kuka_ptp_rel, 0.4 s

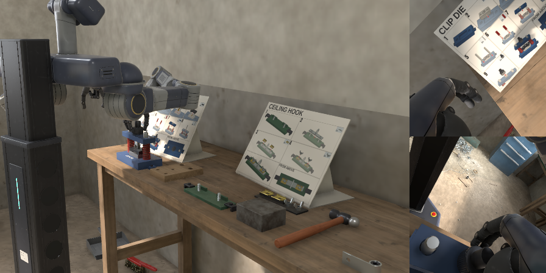R joints -8 89 -79 52 120 -100 -92, 411 112 146, 1 2 -100, -92 40 0, 38, tips 15 18 125, 24 71 125, 6 71 125, -10 40 66, -22 39 60. L joints 85 79 -58 86 93 -87 -26, 448 449 203, 0 0 -100, -91 42 0, 70, tips 15 -4 125, 24 -89 126, 7 -89 126, -10 -40 66, -22 -39 59. Torso joints 521. Base. Camera -814 -1274 526, 75 63 -22, 64 -77 0

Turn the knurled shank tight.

R: PTP_REL {A1 11.02, A2 -1.40, A3 -0.56, A4 16.85, A5 -3.35, A6 18.58, A7 26.94}
R: GRIP(20.4)
R: SET_thumb({thumb_x 2.1, thumb_y 19.5, thumb_z -4.1})
R: SET_index({index_x -1.0, index_y -9.9, index_z -1.6})
R: SET_middle({middle_x 0.0, middle_y -7.3, middle_z -2.9})
R: SET_ring({ring_x 0.0, ring_y 0.1, ring_z -2.5})
R: SET_little({little_x 0.8, little_y 0.1, little_z -3.0})
L: PTP_REL {A1 0.17, A2 -0.37, A3 -0.21, A4 0.26, A5 -0.22, A6 0.21, A7 -0.09}
L: GRIP(70.8)
SET_torso({t1 2.9})
